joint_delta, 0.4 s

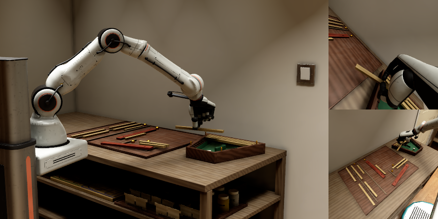R joints 44 42 82 47 46 -104, 677 -393 917, 14 3 -99, 98 10 14, 0, tips 24 51 154, 26 81 157, 9 63 89, -14 61 79, -31 59 72. Torso joints 530. Base. Camera -1354 -1314 1414, 86 47 -18, 48 -88 0

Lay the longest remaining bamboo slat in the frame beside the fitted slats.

R536564394480445622500t500505498i500496498m500500500r500500500l501500500
